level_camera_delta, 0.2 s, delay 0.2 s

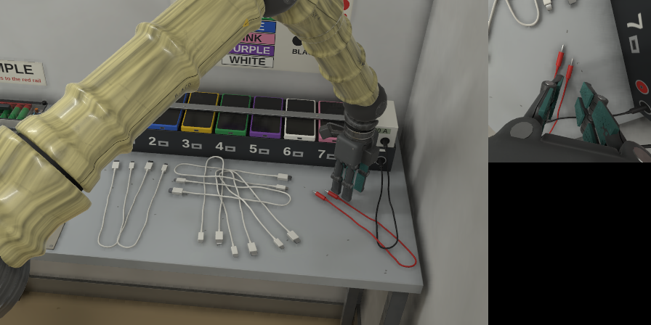R 261 924 1034, 0 100 1, 71 -1 71, 33. Base. Camera 974, 2 64 77, 100 -3 0

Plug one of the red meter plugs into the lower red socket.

R497504499500497500491 B500500500
